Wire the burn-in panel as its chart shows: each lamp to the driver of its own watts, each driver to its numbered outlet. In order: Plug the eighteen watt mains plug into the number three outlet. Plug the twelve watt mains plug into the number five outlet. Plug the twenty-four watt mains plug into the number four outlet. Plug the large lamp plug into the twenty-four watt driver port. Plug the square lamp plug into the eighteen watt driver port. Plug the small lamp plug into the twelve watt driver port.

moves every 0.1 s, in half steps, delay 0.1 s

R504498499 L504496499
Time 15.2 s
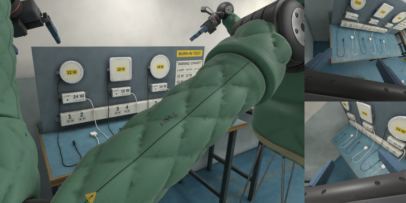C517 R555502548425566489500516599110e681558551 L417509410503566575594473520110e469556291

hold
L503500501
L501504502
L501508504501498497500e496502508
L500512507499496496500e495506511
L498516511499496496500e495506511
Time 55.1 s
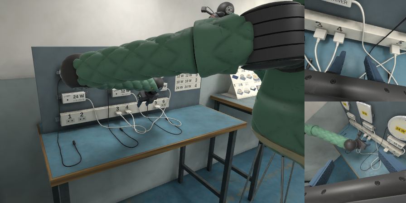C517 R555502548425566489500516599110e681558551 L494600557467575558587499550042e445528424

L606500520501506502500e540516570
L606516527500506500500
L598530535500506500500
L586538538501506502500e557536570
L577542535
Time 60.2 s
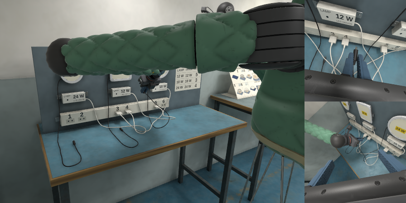C517 R555502548425566489500516599110e681558551 L484576545467574559587500549011e435514404

L401490451e480488424
L406492450e484490426
L406496450e487490431
L406498450500498500500
L404500451
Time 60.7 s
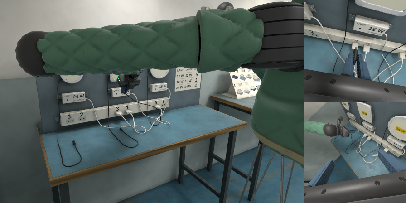C517 R555502548425566489500516599110e681558551 L458574531466574558586500550011e430511381

L404500451e496496440
L404502451e497492446
L405502453500498500500e498490451
L405504453
L405502456
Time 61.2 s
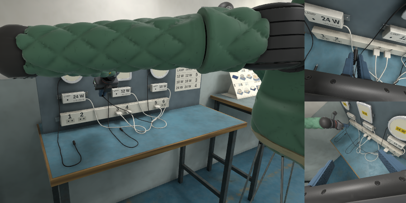C517 R555502548426566489500516599110e681558551 L431576518466574558586500551011e430508362

L404506459
L403512464e502500484
L403518471499498503500e501500497
L409524494e499506523
L423528518e497512546
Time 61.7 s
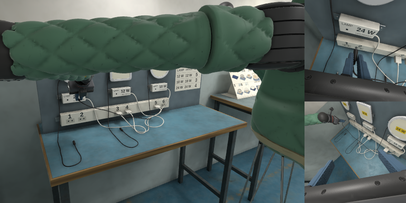C517 R555502548425566489500516599110e681558551 L404580509465574557585500552011e430508355

L449518535500500500500
L471502536
L490492524
L499492506
hold
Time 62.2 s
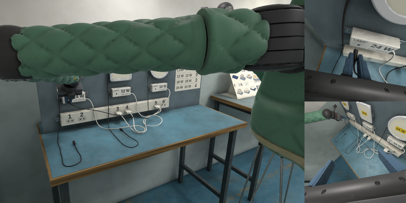C517 R555502548426566489500516599110e681558552 L392584517465574557585500552011e430509363

hold
hold
hold
L504498502
L507496503
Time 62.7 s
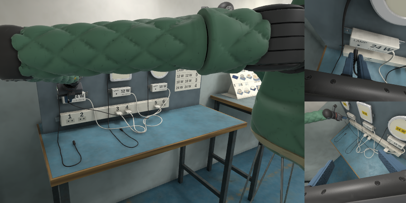C517 R555502548426566489500516599110e681558552 L393584516465574557585500552011e430509363

hold
hold
L503496498
hold
hold
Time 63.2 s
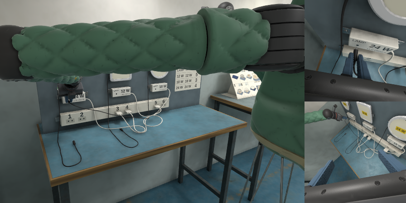C517 R555502548426566489500516599110e681558552 L393584517465574557585500552011e430509363

L504496502500504500500
L502498506500506500500
L498496511
L495496513
L493496514
L489496520
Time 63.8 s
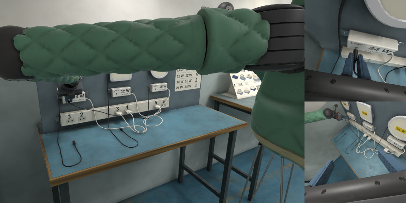C517 R555502548425566489500516599110e681558552 L392584519467574558587500550011e430510366

L489496520
L495496513
L501496504
L503496498
L505496497
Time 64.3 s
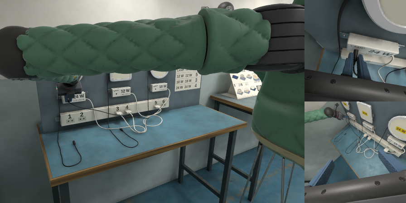C517 R555502548426566489500516599110e681558552 L391584520467575557587500550010e430510367

hold
hold
L504496499500502500523
hold
hold
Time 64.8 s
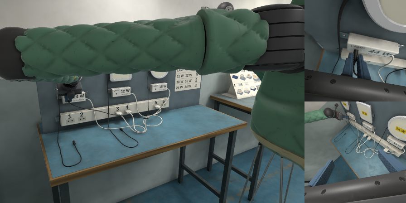C517 R555502548426566489500516599110e681558552 L391584520467574558587500550023e430510366

hold
L508492494
L528476476
L550460459e500486468
L574462449e501488463
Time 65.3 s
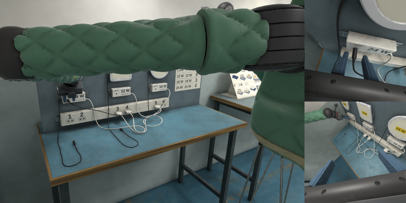C517 R555502548426566489500516599110e681558552 L395582517467574558587500550033e430508360

L596476452e502494467
L603500464500500500500
L604514478
L603532495
L600544512e498522543
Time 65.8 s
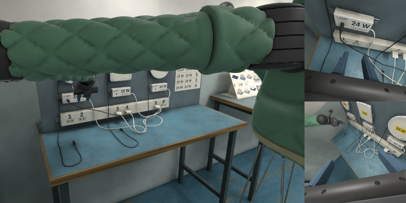C517 R555502548425566489500516599110e681558551 L420580507466574558587500550033e430509353

L593554526
L588558534499498498500
L584562538
L581562542e506544588
L580560543e509542588
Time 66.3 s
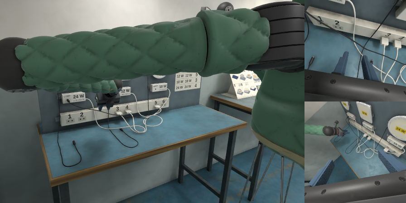C517 R555502548426566489500516599110e681558551 L444597516467575558586500551033e431519369

L580558543e512546586
L569552538e514546575
L556538530e515538565
L536522517
hold
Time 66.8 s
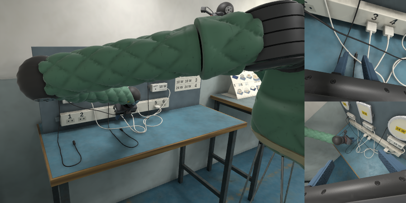C517 R555502548426566489500516599110e681558551 L462611526467575558586500551033e433528384

hold
hold
hold
hold
hold
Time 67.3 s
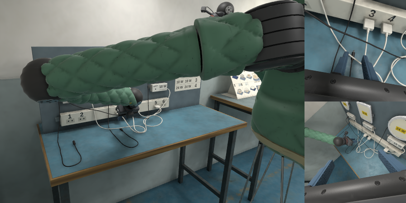C517 R555502548425566489500516599110e681558551 L462611526467575558586500551033e433528385

L502496499
hold
hold
hold
L506530491494500499485
L510560486489500495500
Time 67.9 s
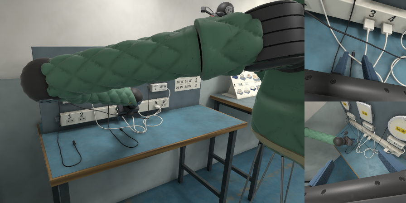C517 R555502548425566489500516599110e681558551 L462614526467576556586500551033e434529385

L508564490e510524525
L504550495497500499500
L502538496
L503528498
L497514509
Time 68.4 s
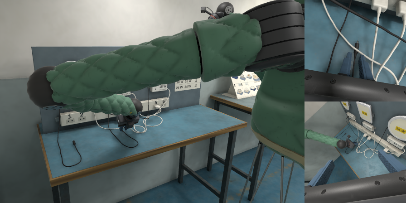C517 R555502548426566489500516599110e681558551 L463628524468578554586500551018e435534387

L489502522
L485498527
L486498526
L494498516
L499496506
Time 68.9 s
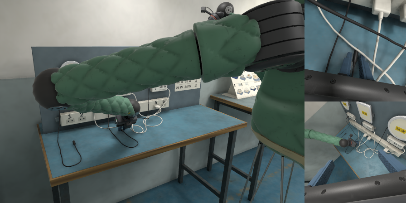C517 R555502548426566489500516599110e681558551 L459629531468578554586500550018e436535392

hold
L502494499500500500481
hold
L502498499
Le503500515
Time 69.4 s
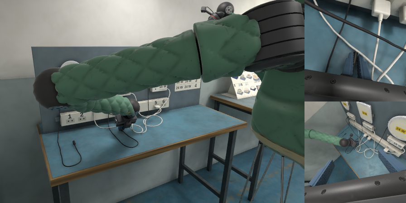C517 R555502548425566489500516599110e681558551 L459629531468578554586500550010e436535392

L505494494
L516474474
L526448456
L525418462e488466479
L517398479e487452487
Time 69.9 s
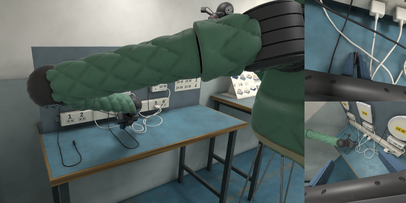C517 R555502548425566489500516599110e681558551 L463618524468578554586500550010e434530385

L512392499e492456506
L517394515e495462518
L525396529500498500500e499468534
L533404538e503470551
L544412547e507474563
